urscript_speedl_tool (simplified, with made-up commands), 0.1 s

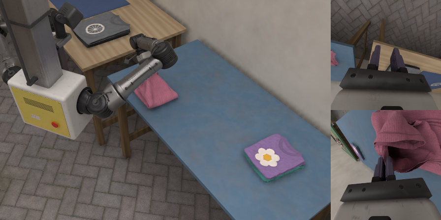R -70 1206 1476, 38 72 -58, -39 69 61, 5. L -591 1138 1622, 0 100 0, -68 0 73, 28. Camera 1347, 1 71 70, 100 -1 0

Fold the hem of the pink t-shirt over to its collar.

right: speedl(in_tool([-0.001, 0.123, -0.019, 0.63, -0.03, -0.02]), a=5)
right: rq_move(244)
left: speedl(in_tool([0.000, 0.000, 0.000, 0.00, 0.00, 0.00]), a=5)
left: rq_move(179)
